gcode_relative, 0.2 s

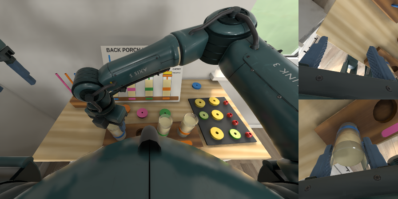R 274 129 113, 0 -1 -100, -27 -96 1, 53. L 337 413 269, -1 0 -100, 42 -91 -1, 72. Base. Head 0 50. Camera 106 0 471, 64 0 -77, 0 -100 0

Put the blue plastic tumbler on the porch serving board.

T1 G91 G1 X0.0 Y-0.2 Z-0.7 A0.0 B0.0 C0.0 S71.6
